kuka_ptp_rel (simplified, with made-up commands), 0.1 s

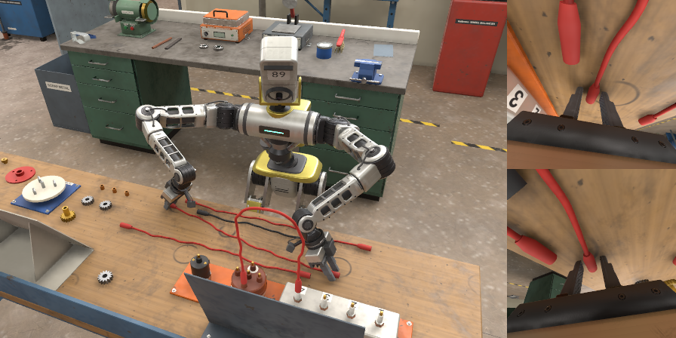R joints 107 57 -123 118 -98 99 -14, 349 -341 15, -14 -48 -87, 96 -28 1, 32. L joints 106 36 -126 91 -97 85 -43, 495 311 15, 5 49 -87, -100 9 0, 32. Torso joints 344. Base. Camera 1431 411 1070, -76 -29 -58, -33 94 -3

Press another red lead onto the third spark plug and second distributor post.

R: GRIP(0.0)
L: GRIP(0.0)
